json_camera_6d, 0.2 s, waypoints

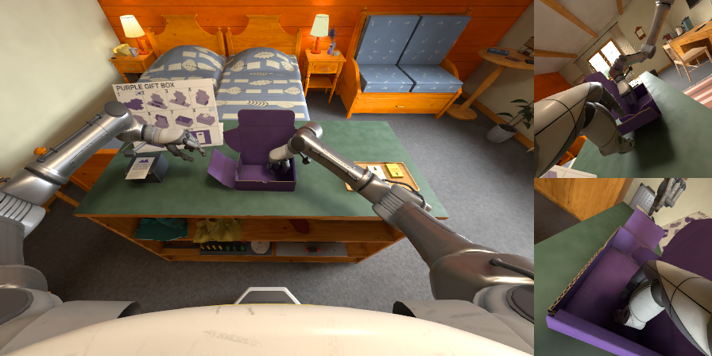R 45 -22 783, 3 61 79, -99 -7 9, 13, tips 15 30 134, 16 72 135, 7 47 80, -11 43 71. L -270 -82 681, 45 51 73, -89 33 32, 28, tips 14 -20 134, 17 -81 136, 6 -47 80, -11 -43 71. Base. Head 0 52. Camera 629, 0 -61 -80
{"right": {"position": [0.045, -0.022, 0.783], "rotation": [-0.110, 0.792, -0.601, -0.993, -0.068, 0.092], "gripper": 0.013, "thumb": [0.015, 0.030, 0.134], "index": [0.016, 0.072, 0.135], "middle": [0.007, 0.047, 0.080], "ring": [-0.011, 0.043, 0.071]}, "left": {"position": [-0.270, -0.082, 0.681], "rotation": [0.082, 0.794, -0.602, -0.889, 0.332, 0.317], "gripper": 0.028, "thumb": [0.014, -0.020, 0.134], "index": [0.017, -0.081, 0.136], "middle": [0.006, -0.047, 0.080], "ring": [-0.011, -0.043, 0.071]}, "base": [0.000, 0.000, 0.000], "head": [-0.002, 0.909]}

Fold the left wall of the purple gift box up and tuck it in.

{"right": {"position": [0.046, -0.015, 0.793], "rotation": [-0.113, 0.789, -0.604, -0.992, -0.059, 0.109], "gripper": 0.024, "thumb": [0.016, 0.030, 0.134], "index": [0.013, 0.093, 0.137], "middle": [0.007, 0.047, 0.080], "ring": [-0.011, 0.043, 0.071]}, "left": {"position": [-0.279, -0.071, 0.698], "rotation": [0.082, 0.794, -0.602, -0.864, 0.357, 0.354], "gripper": 0.022, "thumb": [0.014, -0.025, 0.133], "index": [0.017, -0.075, 0.135], "middle": [0.006, -0.047, 0.081], "ring": [-0.011, -0.044, 0.072]}, "base": [0.000, 0.000, 0.000], "head": [-0.003, 0.908]}
